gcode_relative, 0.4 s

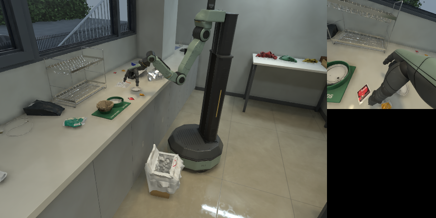R 671 142 930, 25 24 -94, 70 -71 0, 82, tips 20 -13 147, 20 125 148, 8 52 90, -14 49 79. Base. Camera 712 1739 1534, -17 -87 -47, -98 17 4

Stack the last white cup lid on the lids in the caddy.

G91 G1 X-54.0 Y-65.7 Z-18.8 A0.0 B0.0 C0.0 S82.2
